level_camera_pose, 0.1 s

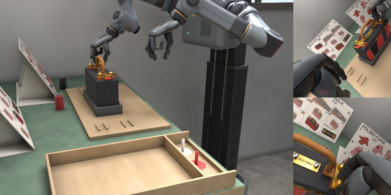R -211 328 1469, 0 100 0, -99 1 -14, 7, tips 14 33 122, 25 60 124, 6 53 123, -13 40 59. L 50 231 1159, 1 100 0, 100 -1 3, 22, tips 17 -27 124, 25 -66 125, 6 -66 125, -13 -41 66. Base. Camera 519, 0 32 95, 100 -1 0
R447582617500600500401501486007t500500500i500500500m500500500r500500500 L513558540501600500600499503022t500500500i500500500m500500500r500500500 B500500500

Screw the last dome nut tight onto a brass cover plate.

R447582617501600500400501507000t506528488i499485494m500490494r500500499 L513558540501600500600499503023i500500499
